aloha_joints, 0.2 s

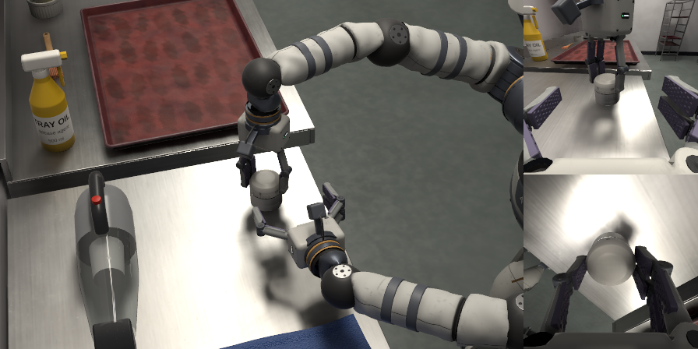R joints 133 8 50 39 -46 -91 152, 549 -155 56, 0 0 -100, 77 -64 0, 61. L joints 107 30 82 72 1 -43 87, 532 -42 96, 9 -99 -10, -100 -9 0, 120. Torso joints 413. Camera 796 939 1057, -16 -73 -66, -97 24 -3
[1.867, 0.522, 1.436, 1.248, 0.024, -0.755, 1.521, 1.00, 2.317, 0.132, 0.869, 0.683, -0.801, -1.590, 2.653, 0.51, 0.413]

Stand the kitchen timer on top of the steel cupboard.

[1.867, 0.518, 1.437, 1.239, 0.024, -0.763, 1.521, 1.00, 2.318, 0.134, 0.869, 0.686, -0.802, -1.588, 2.654, 0.43, 0.412]
